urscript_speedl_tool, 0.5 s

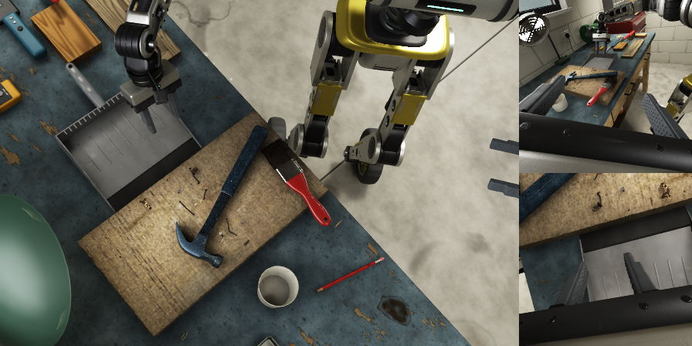R -38 1215 567, 26 91 -32, -77 0 -64, 52. L 585 1018 423, -93 21 28, 35 40 85, 110. Camera 1330, 13 93 35, 99 -14 0

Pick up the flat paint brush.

speedl(in_tool([0.201, -0.106, 0.085, -0.03, 0.00, 0.03]), a=5) # right
rq_move(135) # right
speedl(in_tool([0.000, 0.000, 0.000, 0.00, 0.00, 0.00]), a=5) # left
rq_move(0) # left
